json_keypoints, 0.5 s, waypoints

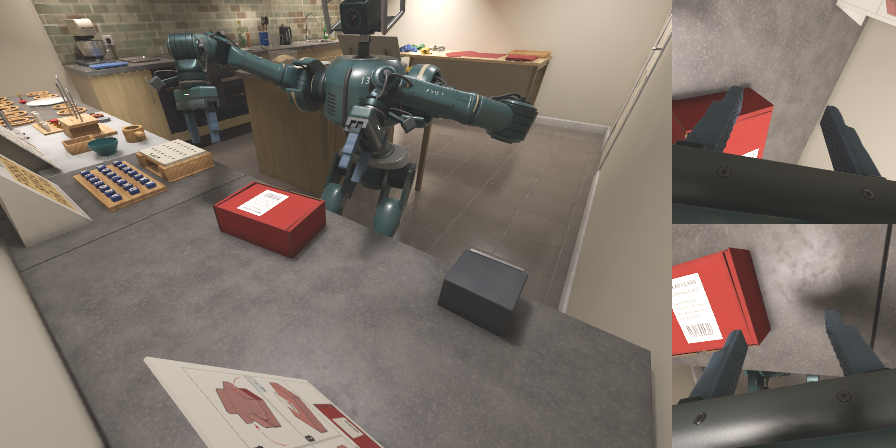R 534 -215 212, 18 17 -97, 1 -99 -17, 70. L 507 204 200, 71 -1 -71, 71 0 71, 70. Base. Camera 1038 473 480, -71 -41 -58, -49 87 -1
{"right": {"points": [512.5, -234.5, 328.1, 533.6, -170.4, 219.2, 534.1, -258.6, 204.2]}, "left": {"points": [422.0, 204.8, 284.9, 538.5, 203.5, 231.5, 474.9, 203.6, 168.2]}, "base": [0.0, 0.0, 0.000]}

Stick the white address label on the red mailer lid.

{"right": {"points": [513.3, -236.3, 329.2, 534.1, -172.4, 220.1, 534.7, -261.2, 205.3]}, "left": {"points": [421.8, 204.6, 284.5, 538.2, 203.4, 231.1, 474.6, 203.5, 167.8]}, "base": [0.3, 0.1, 0.000]}
